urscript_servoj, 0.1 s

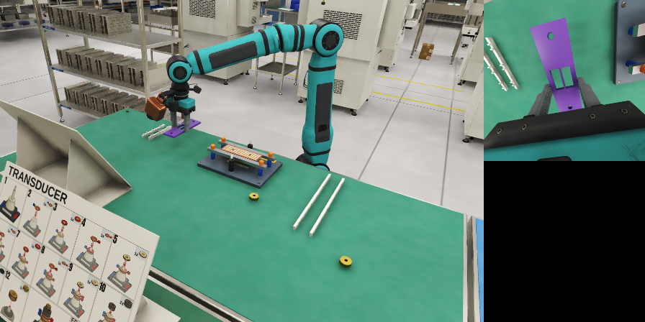R joints 66 0 106 0 73 -45, 296 -544 896, 0 -1 -100, 36 93 -1, 50. Camera 1453 -149 1460, -86 -11 -50, -16 99 6
servoj([1.1595, 0.0080, 1.8515, -0.0081, 1.2721, -0.7868])
rq_move(140)

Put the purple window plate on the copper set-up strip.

servoj([1.0450, -0.1034, 1.9251, -0.0030, 1.3132, -0.6781])
rq_move(163)
